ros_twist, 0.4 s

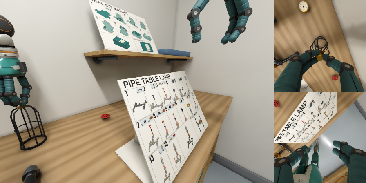R 477 -219 373, 0 0 -100, -5 -100 0, 66, tips 0 -42 146, 12 41 147, -12 41 147. L 571 380 177, 0 -1 -100, 99 17 0, 7, tips 0 13 145, 12 -10 146, -12 -11 147. Base. Head -4 16. Camera 201 -7 311, 96 -7 -28, -7 -100 0

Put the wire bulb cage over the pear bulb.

right_twist: {linear: {x: 0.000, y: 0.000, z: 0.000}, angular: {x: 0.00, y: 0.00, z: 0.00}}
right_gripper: {position: 0.066}
right_thumb: {thumb_x: 0.000, thumb_y: 0.000, thumb_z: 0.000}
right_index: {index_x: 0.000, index_y: 0.000, index_z: 0.000}
right_middle: {middle_x: 0.000, middle_y: 0.000, middle_z: 0.000}
left_twist: {linear: {x: 0.000, y: 0.000, z: 0.064}, angular: {x: 0.00, y: 0.00, z: 0.28}}
left_gripper: {position: 0.000}
left_thumb: {thumb_x: 0.000, thumb_y: 0.000, thumb_z: 0.000}
left_index: {index_x: 0.000, index_y: 0.000, index_z: 0.000}
left_middle: {middle_x: 0.000, middle_y: 0.000, middle_z: 0.000}
cmd_vel: {linear: {x: 0.000, y: 0.000}, angular: {z: 0.000}}
head: {pan: 0.00, tilt: 0.00}
